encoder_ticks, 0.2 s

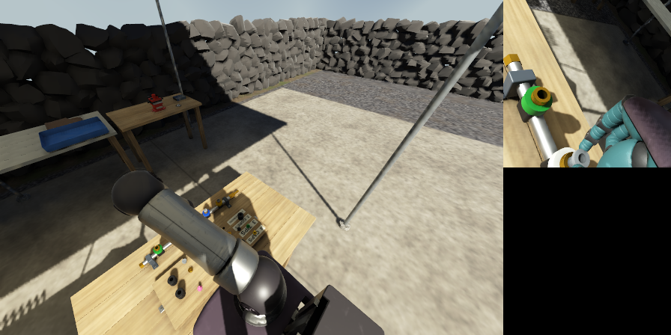R joints -18 59 -23 102 115 37 -132, 567 75 73, 0 0 -100, 81 58 0, 6, tips 15 32 124, 16 61 126, 7 45 63, -10 42 56, -22 41 51. Torso joints 846. Base. Camera 1 94 886, 51 -53 -68, -72 -69 0
1844,2720,1786,3209,3354,2473,543,6,15,32,124,16,61,126,7,45,63,-10,42,56,-22,41,51,846,0,0,2048

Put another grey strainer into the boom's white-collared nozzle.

1845,2733,1787,3204,3366,2476,533,0,16,43,121,17,50,122,7,44,64,-10,41,57,-21,41,52,846,0,0,2048
